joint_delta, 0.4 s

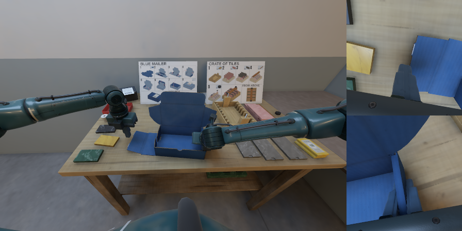R joints 96 29 -117 114 43 -69 102, 503 -92 23, 63 0 -78, 1 -100 1, 9. L joints 91 53 -96 100 88 -83 47, 475 261 52, 3 0 -100, 0 -100 0, 0. Torso joints 333. Base. Head 6 37. Camera 115 9 455, 79 8 -60, 10 -99 0

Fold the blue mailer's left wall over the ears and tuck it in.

R495494496494494496505491 L494496497477507494480501 B500500500
